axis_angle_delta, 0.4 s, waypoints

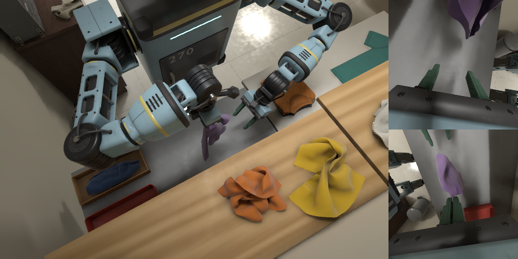R 335 -94 350, 1 0 -100, 100 -1 1, 2. L 323 79 140, 2 -59 -81, -100 -7 2, 60. Base. Camera 610 -234 1045, -35 13 -93, 47 88 -6

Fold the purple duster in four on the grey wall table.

right position: 0.0 0.0 -0.1; rotation: -0.05 0.05 1.00 0.4; gripper: 0.4
left position: 0.4 -0.3 3.8; rotation: -0.99 -0.15 0.03 14.0
base: 0.0 0.0 0.0
